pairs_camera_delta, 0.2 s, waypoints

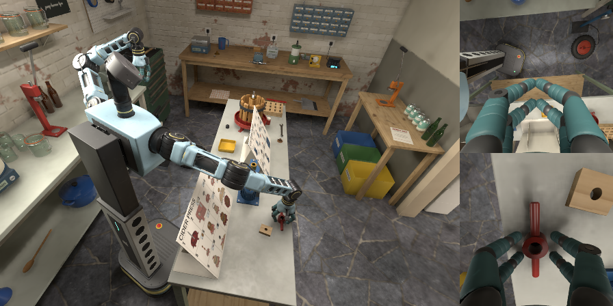R 261 327 1168, -6 75 66, -99 -14 7, 42, tips 19 -29 132, 19 29 131, -19 29 131, -19 -29 131. L -475 -408 1280, -6 75 66, 24 -63 74, 0, tips 19 5 130, 19 -8 130, -19 -6 130, -19 7 130. Base. Camera 1022, 6 -75 -66

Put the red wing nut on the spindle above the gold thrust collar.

R: position x=+0 y=+2 z=+2 rotation rx=-0.2 ry=+0.2 rz=-0.1 grip=+1 index index_x=+0 index_y=+0 index_z=+0 middle middle_x=+0 middle_y=-1 middle_z=+0 ring ring_x=+0 ring_y=+1 ring_z=+0 | L: position x=+0 y=+0 z=+0 rotation rx=-0.1 ry=+0.0 rz=+0.0 thumb thumb_x=+0 thumb_y=-2 thumb_z=-1 index index_x=+0 index_y=+3 index_z=-1 middle middle_x=+0 middle_y=+4 middle_z=-1 ring ring_x=+0 ring_y=-4 ring_z=-1 | base forward=+0 left=+0 turn_left=+0.0
